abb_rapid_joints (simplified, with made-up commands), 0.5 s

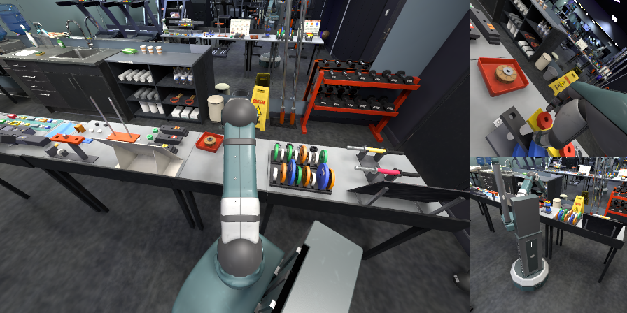R joints 52 45 84 14 -2, 491 -526 980, -2 -2 -100, 64 -76 0, 28, tips 15 17 124, 15 77 125, 6 44 74. Torso joints 688. Base. Head -52 46. Camera -10 109 1641, 43 -55 -72, -79 -62 0
MoveAbsJ [51.8,45.4,83.6,13.8,-2.4], v10, fine, tool0;
g_MoveTo 27.9;
Set_thumb [14.8,17.2,124.2];
Set_index [15.0,76.5,125.4];
Set_middle [6.4,43.6,74.1];
Set_torso [688.4];
Set_base [0.0,0.0,0.0];
Set_head [-52.0,46.1];

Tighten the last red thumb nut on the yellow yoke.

MoveAbsJ [51.8,45.5,83.6,13.8,-2.4], v10, fine, tool0;
g_MoveTo 17.3;
Set_thumb [14.9,24.5,124.2];
Set_index [15.1,68.0,125.4];
Set_middle [6.4,43.6,74.2];
